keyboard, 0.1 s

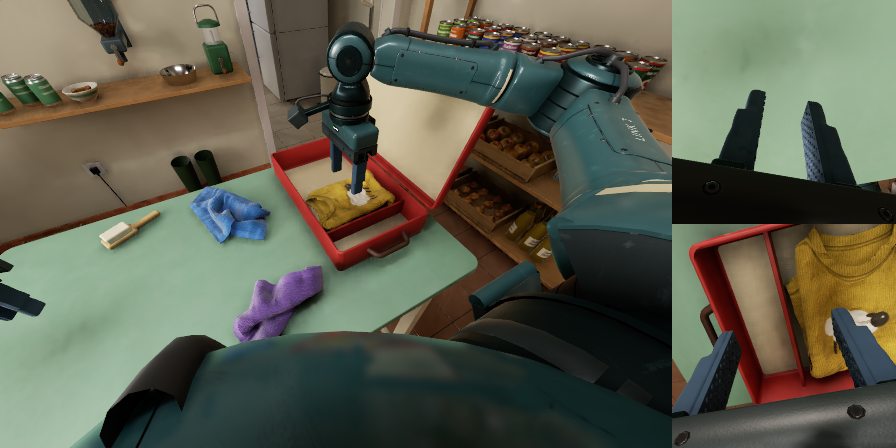R 20 313 402, -1 100 0, -49 -1 87, 68. L -474 366 153, 8 100 4, 99 -8 13, 28. Base. Head -29 49. Camera 503, 0 75 66, 100 0 0

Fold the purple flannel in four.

R> a7 f7 s17
